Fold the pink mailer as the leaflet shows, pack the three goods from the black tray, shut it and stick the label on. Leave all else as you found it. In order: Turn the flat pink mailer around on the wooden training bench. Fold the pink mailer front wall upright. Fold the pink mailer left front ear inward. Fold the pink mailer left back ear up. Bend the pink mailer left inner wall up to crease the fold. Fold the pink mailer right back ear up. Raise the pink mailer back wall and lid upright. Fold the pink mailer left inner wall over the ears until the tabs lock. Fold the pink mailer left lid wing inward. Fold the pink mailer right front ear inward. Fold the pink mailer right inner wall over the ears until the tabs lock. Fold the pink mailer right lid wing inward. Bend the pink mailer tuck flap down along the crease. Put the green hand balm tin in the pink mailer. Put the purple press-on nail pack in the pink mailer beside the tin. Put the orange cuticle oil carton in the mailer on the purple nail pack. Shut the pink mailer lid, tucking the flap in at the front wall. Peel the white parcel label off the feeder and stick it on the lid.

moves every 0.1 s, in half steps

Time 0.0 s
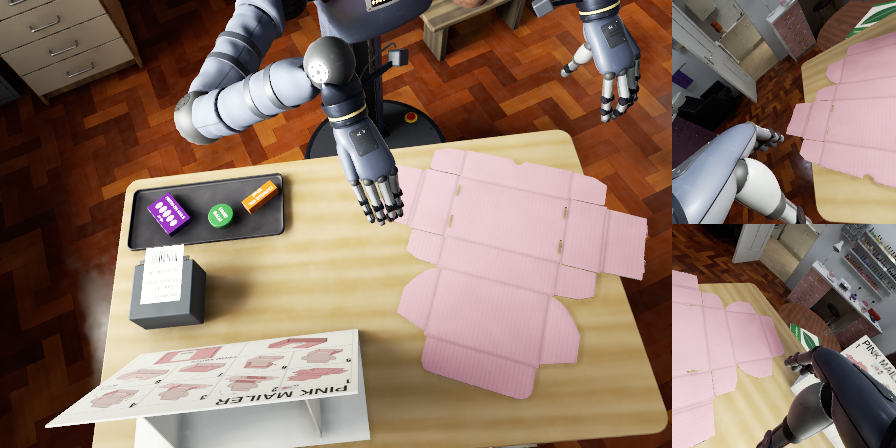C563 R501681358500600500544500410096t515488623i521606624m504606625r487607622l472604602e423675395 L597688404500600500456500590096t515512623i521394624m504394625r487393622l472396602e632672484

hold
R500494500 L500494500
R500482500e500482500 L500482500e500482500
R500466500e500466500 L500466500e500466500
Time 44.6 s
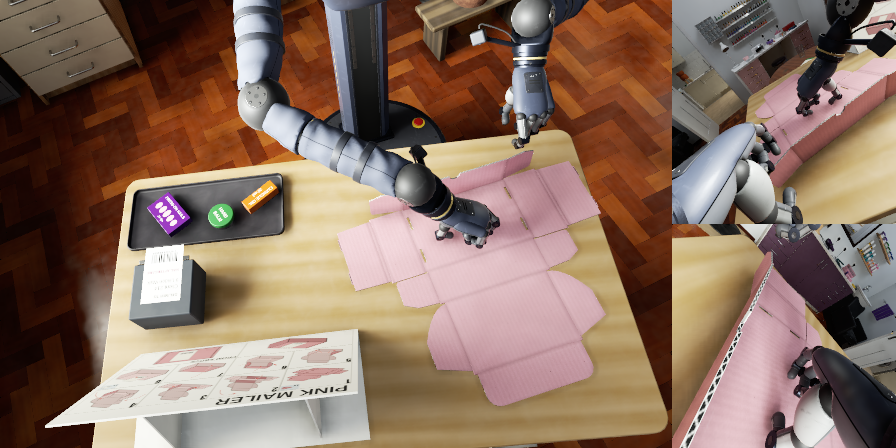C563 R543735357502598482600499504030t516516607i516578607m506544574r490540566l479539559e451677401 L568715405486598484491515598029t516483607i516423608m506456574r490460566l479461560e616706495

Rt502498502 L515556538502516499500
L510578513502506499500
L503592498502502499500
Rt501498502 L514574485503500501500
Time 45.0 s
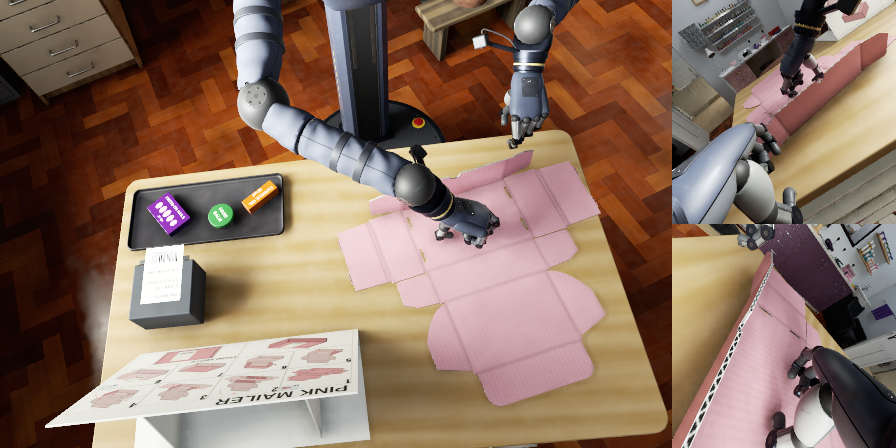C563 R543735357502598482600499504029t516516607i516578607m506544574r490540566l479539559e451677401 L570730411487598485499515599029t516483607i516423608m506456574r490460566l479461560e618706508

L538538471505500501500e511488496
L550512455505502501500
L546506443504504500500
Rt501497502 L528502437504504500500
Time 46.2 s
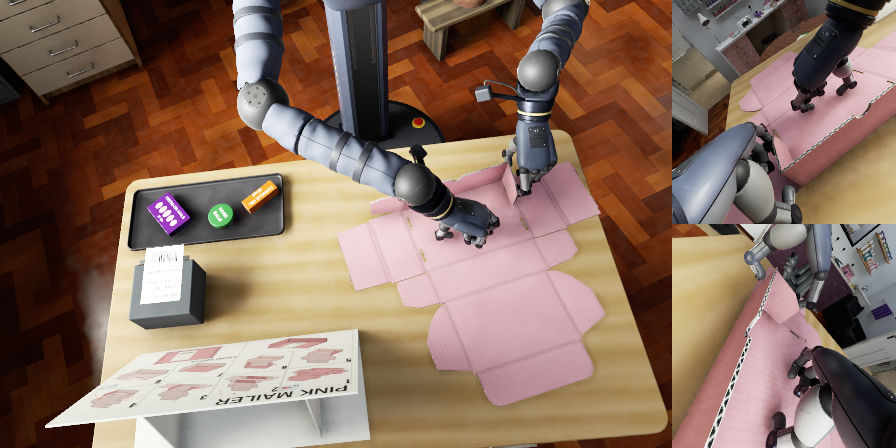C563 R543735357502598482600498503029t516516607i516578607m506544574r490540566l479539559e451677401 L567728385486599498484500599025t516480606i516425607m506456574r490460566l479461559e607707476

L472506488500486500500t501489498i502510498m500500497
L483506491500494500500t501490498i501509498m500500497r500500497
L486504492500496500500t501490498i501508498m500500497r500500497l501500498
L486504492t502490498i500505499m500500497l500500498
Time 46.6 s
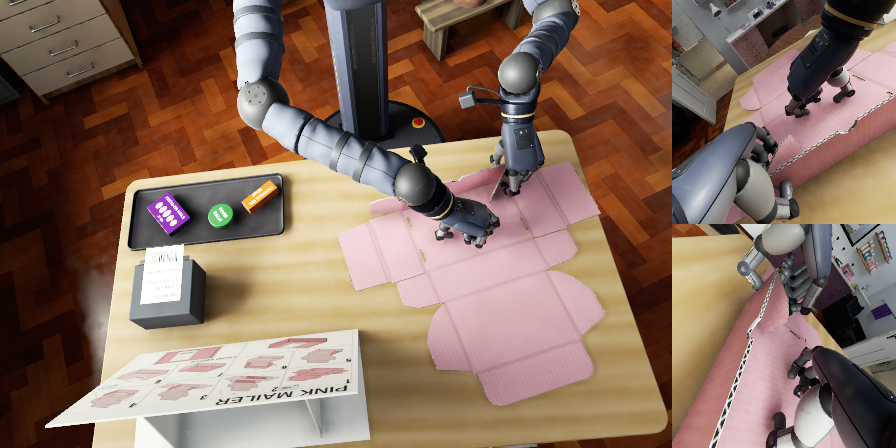C563 R543735357502598482600499503030t515516607i516577607m506544574r490540566l479539559e451677401 L562728384486599497476500597013t515474606i518436605m506455570r490460562l479461556e602709474

L485504490t503489497i501505499m500500497r500500497l500500498
L486504492t503491497i500503500m500500497r500500497l500500498
L488504491t503490497i501503500m500500497l500499498
L490504490t502493497i500501500m500500497r500499497l500499498
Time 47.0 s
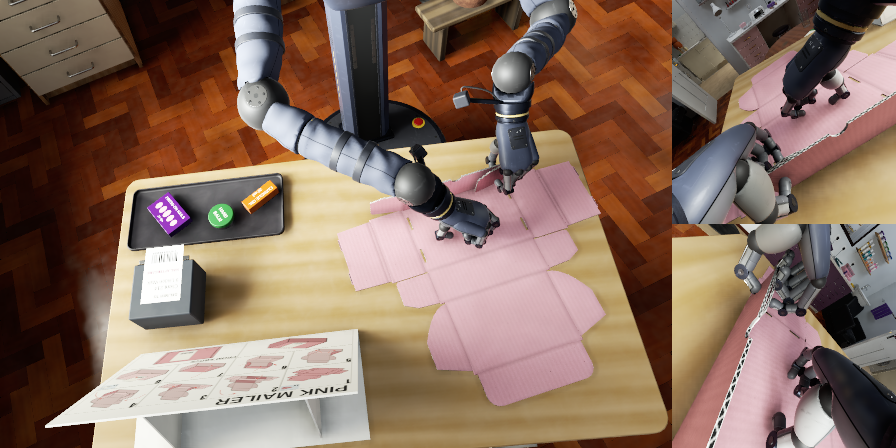C563 R543735357502598482600499503030t515516607i516577607m506544574r490540566l479539559e451677401 L560728385487599497476500597008t516471606i519440604m506455567r490460560l479460554e601709473

Rt499499502 L488504491t502491497i500502500m500500497l500499498
L486504492t502494497i499500500m500500497l500499498
Ri499504503 L485504490t502493497i500501500r500499497
L484502488t502495497i500499500m500500497l500499499
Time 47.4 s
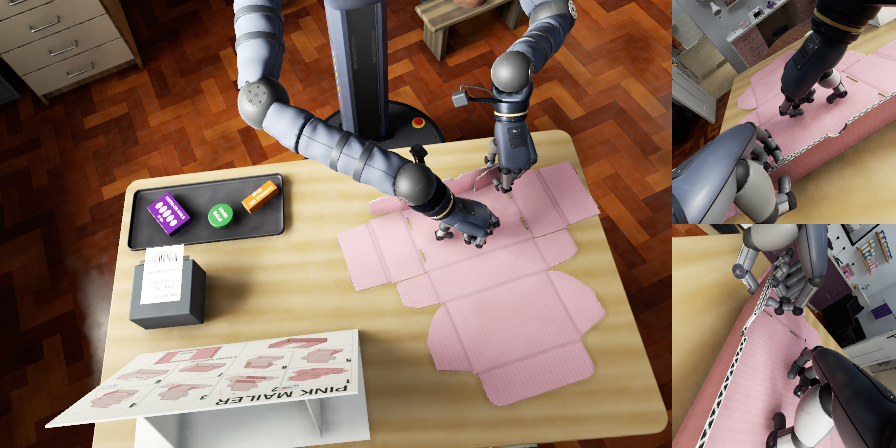C563 R543735357502598482600499503030t515516607i516577607m506544574r490540566l479539559e451677401 L559728385486599497476500597006t516468606i519441604m506454565r490458558l478459552e601710474

Rt498499502 L484502488t502494497i500501500l500499499
L487502489t502496497i500499500r500499498l500499499
L489504488t502494496i500501500r500499498
Rt499500502i499504503
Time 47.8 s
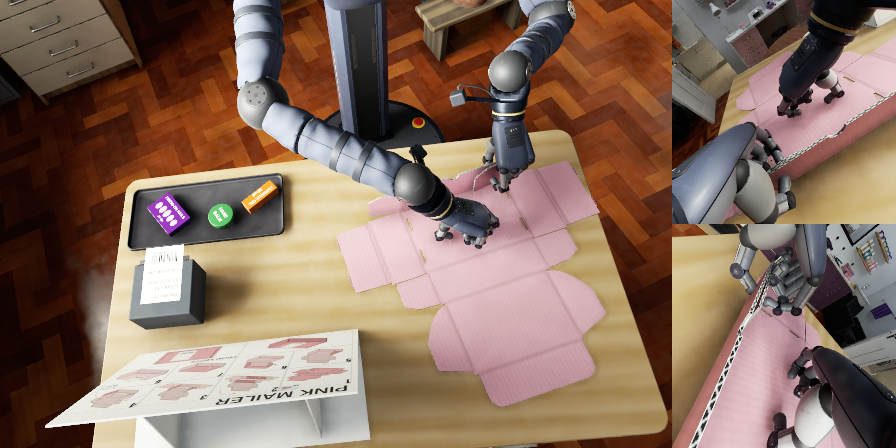C563 R543735357502598482600499503030t514516607i516577607m506544574r490540566l479539559e451677401 L558728386486599497477500597006t515468606i519441604m506453564r489456557l478458550e601710474

R497548502 L490506487502500499500t503494496i500501499m501502499
Rt499500501
Rt500500501 Lt503494496
L492506486t503496497i500498501m500501499
L494502485t503494496i500500501
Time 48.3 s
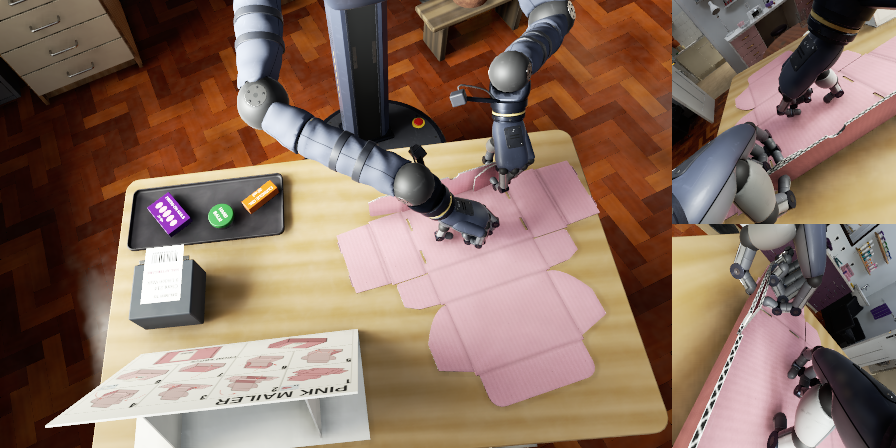C563 R543735357502598482600498503030t514516607i516578607m506544574r490540566l479539559e451678401 L558728386485599497477499597005t516468606i519441604m506453563r489456556l478458550e601710473

L497502483t503495497i500500501m500501500r500501500l500501501
L499502482t502497498i499499501m500500502r501502503l500500503
L500502484t502502500i499495503m500505506r501503507l501502507
L502504483t502503500i499494503m500502507r500503508l501502505
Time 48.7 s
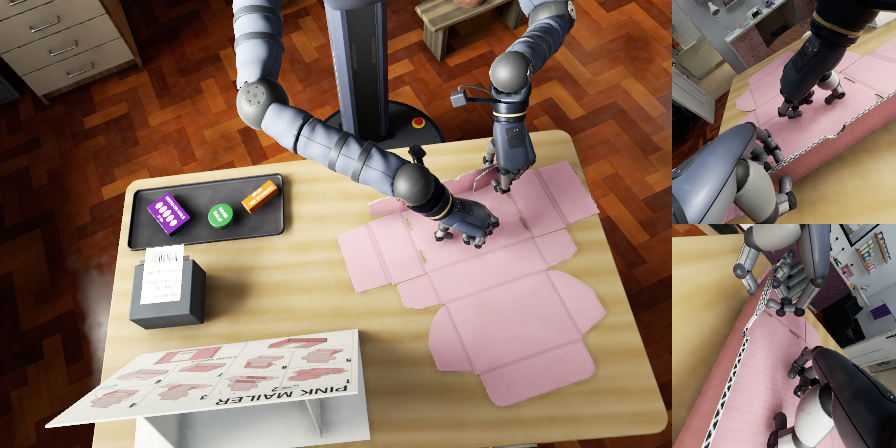C563 R543735357502598482600498503029t514517607i516578607m506544574r490540566l479539559e451678401 L559728385486599497477499597008t516470607i518438606m506456567r490458561l478459555e601710473

L505506485t502506501i499493502m500501506r500502508l501501504
L510506490t501505501m500500504r500502505
L514506492t501507500i499495500m500500505r500500502l500500502
Rt501499502 L517508493t500505499m500500505
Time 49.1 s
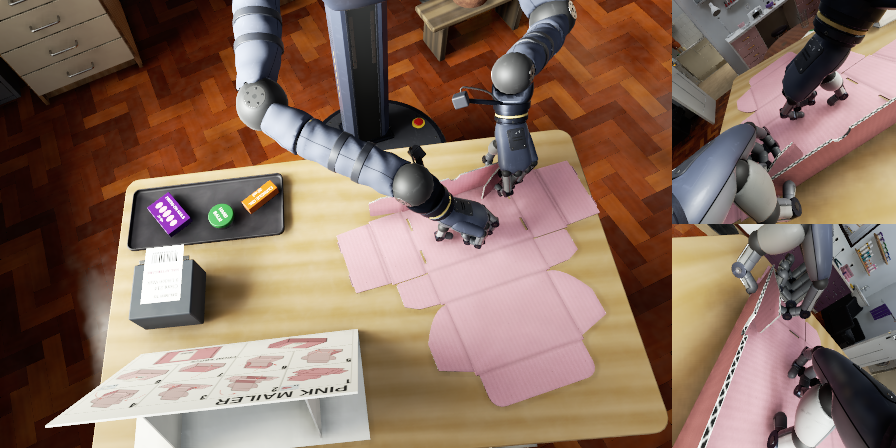C563 R542735357503598482600498503029t514517607i516579607m506544574r490540566l479539559e451678401 L560728384486599497477500597019t518477608i517431608m506456574r490460567l478460558e601709473

R499548503i500502503 L518506492t499506498i499495500m500500505
L519506493500502500500t499504497m500500504
L522508494500504500500t498505497i499495500m500501503l501501501
Rt501499502i499502503 L525510495501504502500t499503498
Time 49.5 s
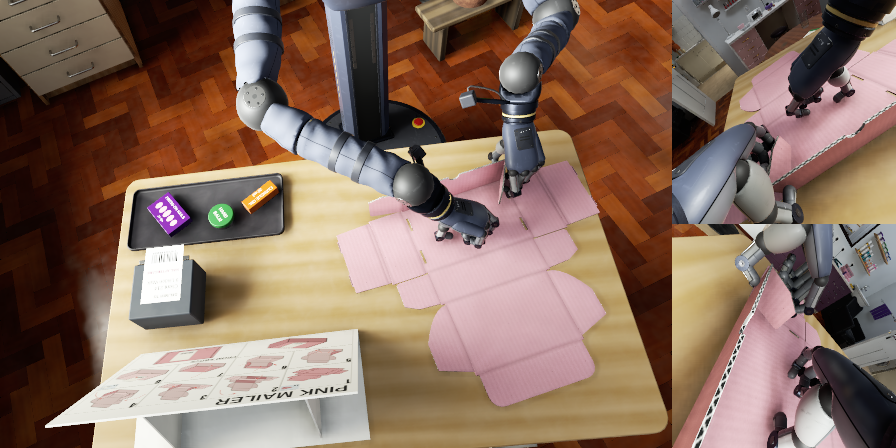C563 R543735357503598482600498503029t514517607i516578607m506544574r490540566l479539559e451678401 L563728384486599497478500598026t517482606i516426608m506456578r490460566l479461559e603709474

Ri499501503 L531506498501510502500t498506499i500496500m500500498
R497548502 L539506503502520499500t498505498m500500497
L536480502502520499500i500498500m500500497
L521432497501510502500t500500499e529464486
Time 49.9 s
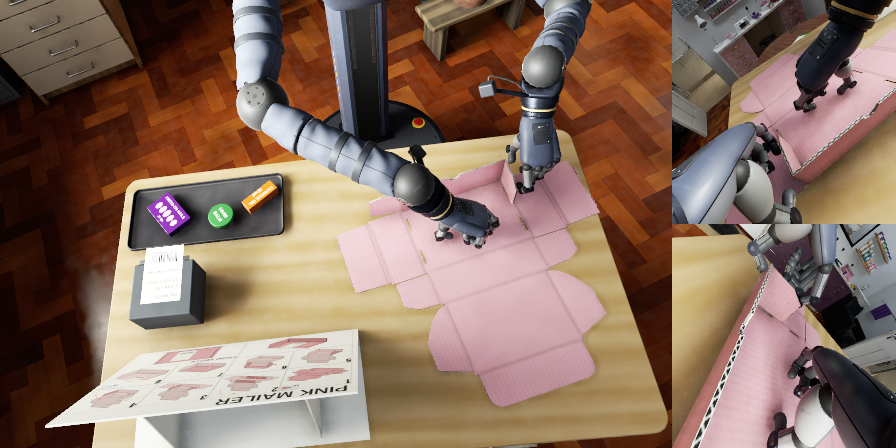C563 R543735357502598482600498503029t514516607i516578607m506544574r490540566l479539559e451677401 L570724386487599499490500599030t515484607i516423608m506456575r490460566l479461559e609706477

Rt502499502 L506426494t501499500
L500464493
Ri500501503
L505504493
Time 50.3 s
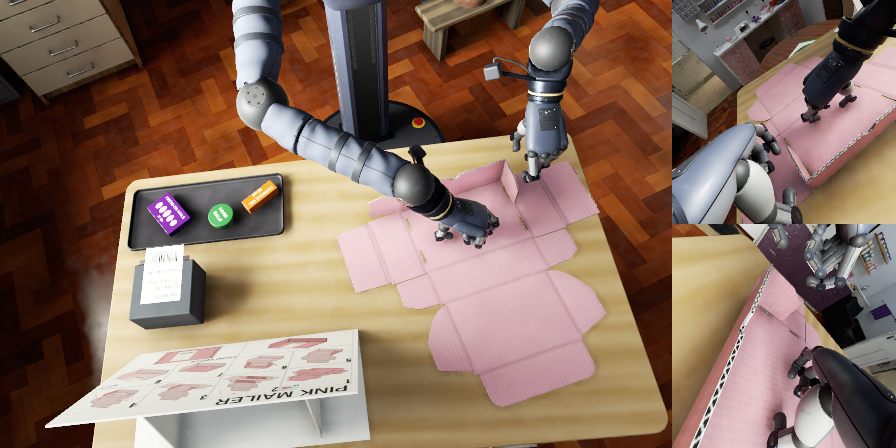C563 R543735357502598482600498503029t514516607i516578607m506544574r490540566l479539559e451677401 L570716386486599499490500600029t516483607i516423608m506457574r490460566l479461559e611701474

hold
L514504480497510495500
L531502459493528483500
L545500446490538478500
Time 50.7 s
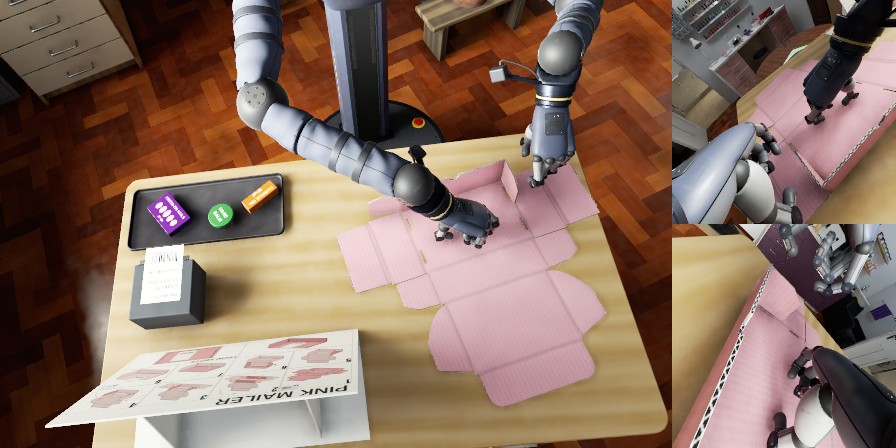C563 R543735357502598482600498503030t514516607i516578607m506544574r490540566l479539559e451677401 L574715381494600496504504600029t516483607i516423608m506457574r490460566l479461559e612699473

L547500442487542478500
L547502442486544476500
L550500443488542475500
L545510442486542476500
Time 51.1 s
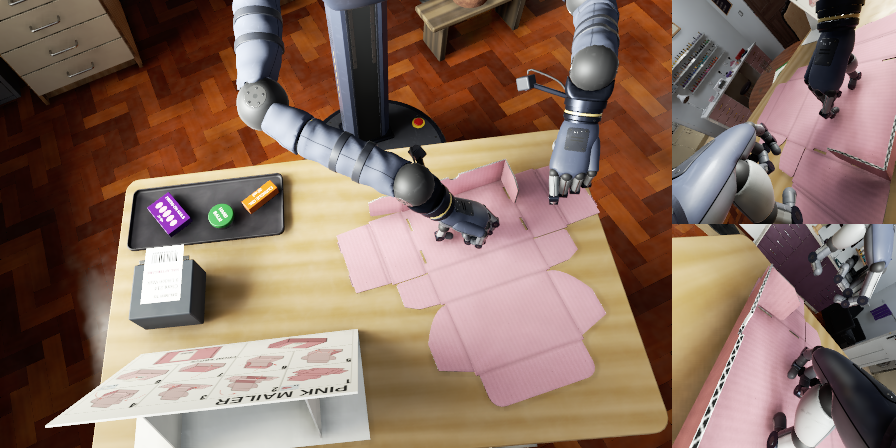C563 R543735357502598482600498503030t515516607i516578607m506544574r490540566l479539559e451677401 L585714369510598486537510592029t516483607i516423608m506457574r490460566l479461559e615693469

L537524439484542477500
L528542437484542477500
L522558434484542477500
L518568432482542478500
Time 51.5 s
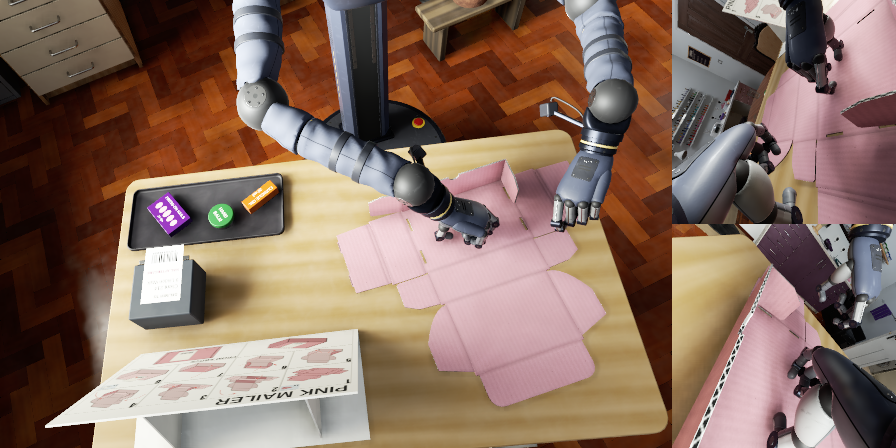C563 R543735357502598482600498503030t514516607i516578607m506544574r490540566l479539559e451677401 L590723356520593469566511574029t516483607i516423608m506457574r490460566l479461559e613691464

L517570430482542478500
L512566445487532482500
L504562470493516492500
L500546488
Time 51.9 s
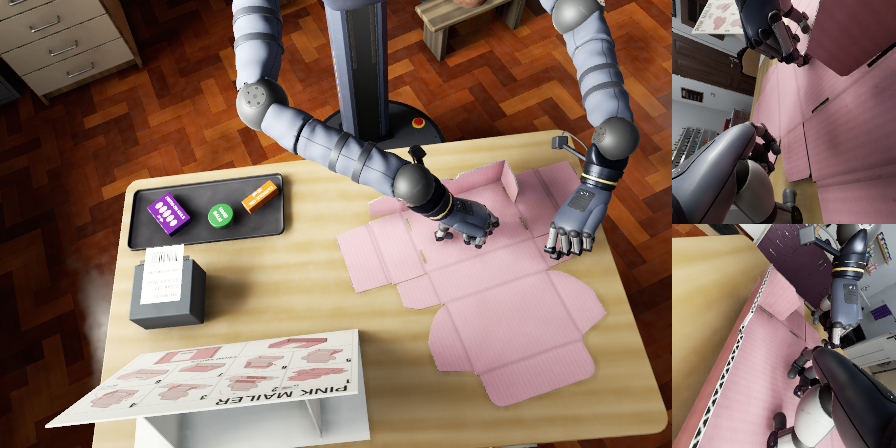C563 R543735356502598482600498503029t515516607i516578607m506544574r490540566l479539559e451677401 L592735347522588458580509560029t516483607i516423608m506457574r490460566l479461559e606692457

Ri500500503 L501526495
L499514494502500499500
L492514493502500499500
L485512490
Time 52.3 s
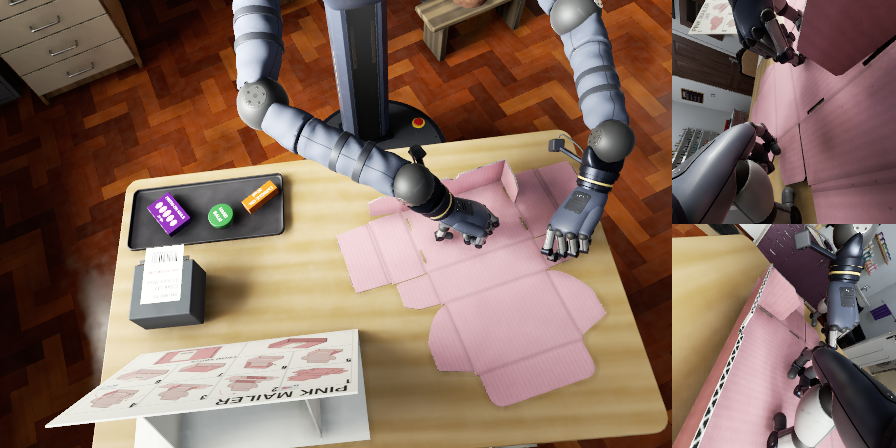C563 R543735357503598482600498503030t514516607i516578608m506544574r490540566l479539559e451677401 L591735347522588457580509560028t515483607i516423608m506457574r490460566l479461559e605692457

L484512488
L488512491
Rt503500502 Lt502500500
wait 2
L491512492t503499499
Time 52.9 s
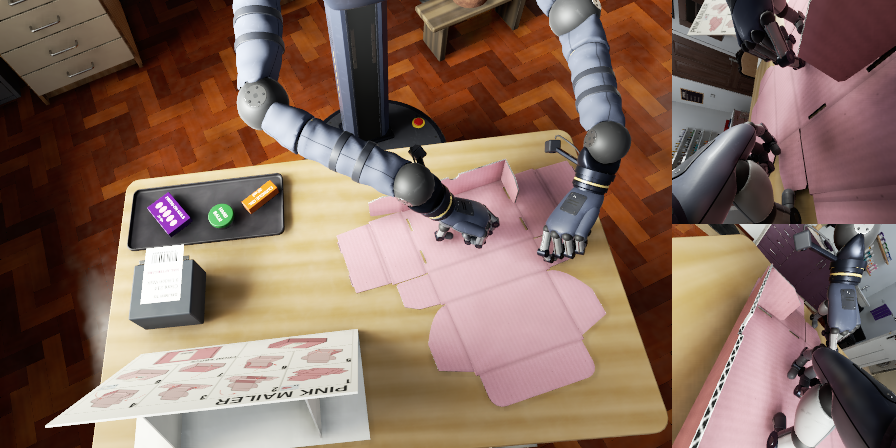C563 R543735357502598482600498503030t515516607i516577608m506544574r490540566l479539559e451677401 L590735346523588457580508560030t514484607i516423608m506457574r490460566l479461559e604692456

L488510491
Ri500501502 L488504491499500505500t504498499
L488498491496500509500
L489490493492500514500
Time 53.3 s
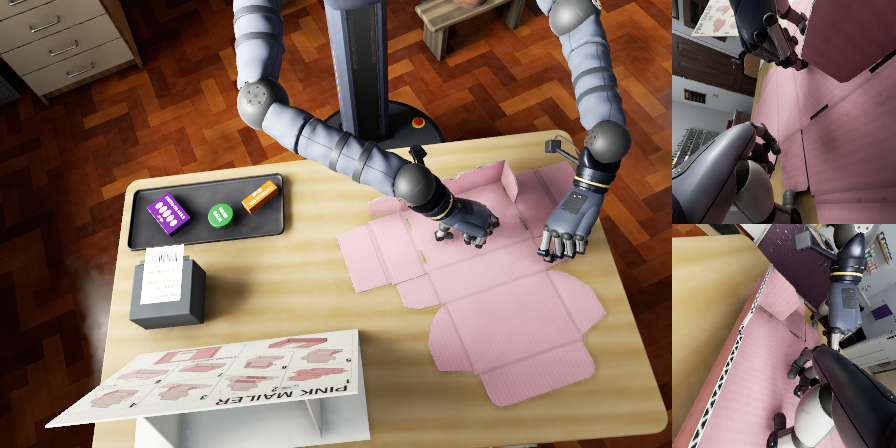C563 R543735356502598482600499504030t515516607i516577607m506544574r490540566l479539559e451677401 L589734346521587456580511560031t515486608i516423608m506457574r490460566l479461559e604693457

Rt502501501 L489484493488500519500
L486482492487500521500t503496497
L484482493486500524500t503495497
L483482491483500526500
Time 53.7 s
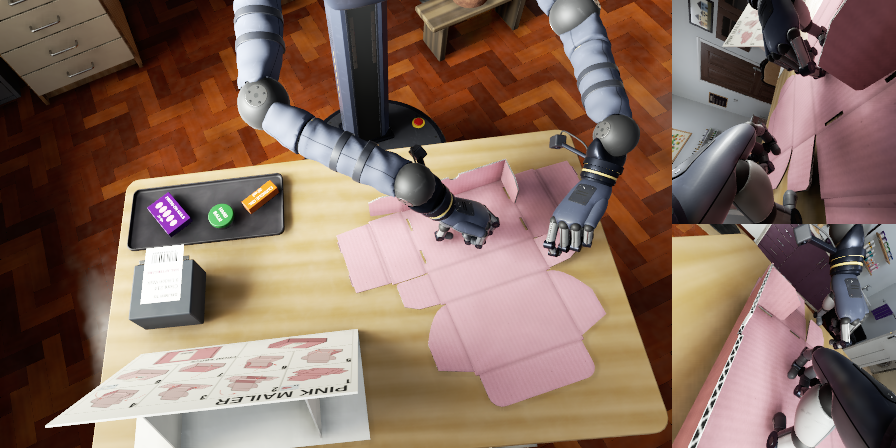C563 R543735356502598482600499504030t515516607i516578607m506544574r490540566l479539559e451677401 L589729346509584447577528558031t515486608i516423608m506457574r490460566l479461559e606696461

L483484491482500529500t504495496
L486488492482500529500
L483492491485502525500t503498498
Ri500500503 L471494487494500510500
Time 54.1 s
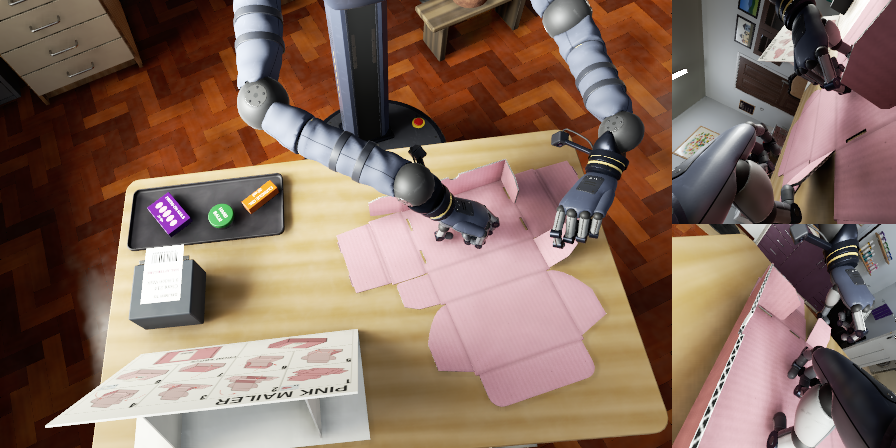C563 R543735356502598482600499503029t515517607i516578607m506544574r490540566l479539559e451677401 L587723345493577436570550552025t516480605i516423608m506457574r490460566l479461559e604701464

L456494479508500493500
L454492476517500481500t502502500
R497548502 L455494478522500474500t500503500
L456502479524500470500t500504500
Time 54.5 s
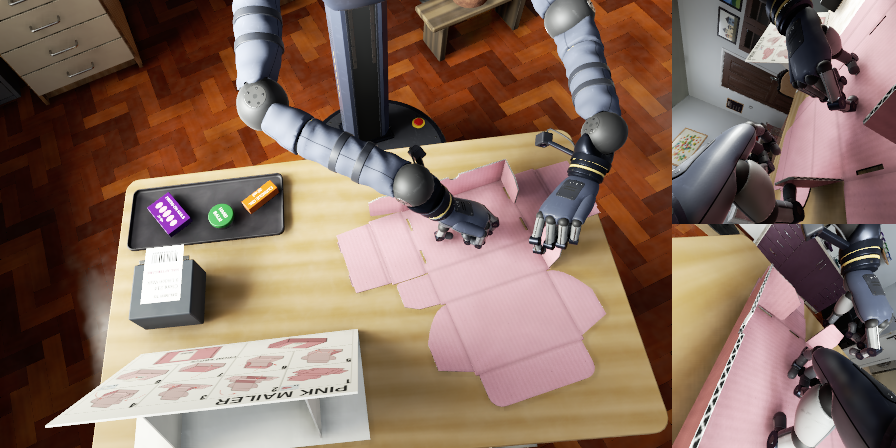C563 R543735356502598482600498503029t515517607i516578607m506544574r490540566l479539559e451677401 L577721342503583444575535556026t519481606i516423608m506457574r490460566l479461559e603696458

R499548503t503501502 L452510477522500471500t499503500
L449522476517500478500t499503500
L446534476511500487500t498503500
R497548502i500500503 L452548477
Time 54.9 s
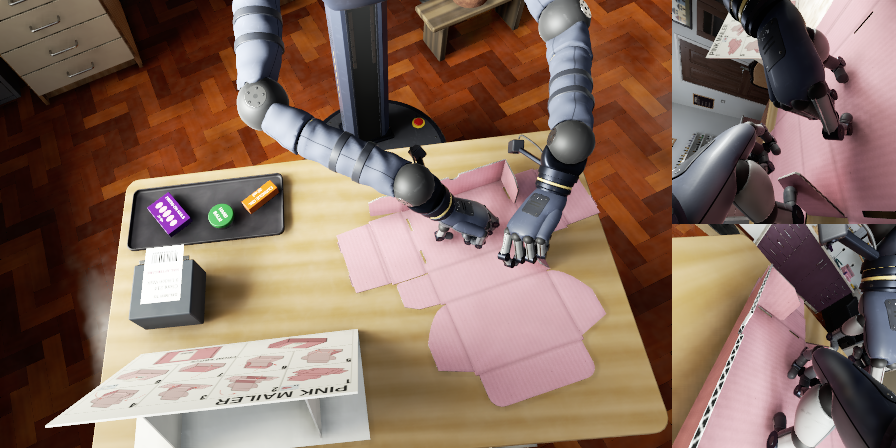C563 R543735356502598482600498504030t515516607i516578607m506544574r490540566l479539559e451677401 L566724339518587455579515559029t518484607i516423608m506457574r490460566l479461559e596691449

L458554480502500499500t498502499
L479540487t499501499
L495518491
Lt500500499
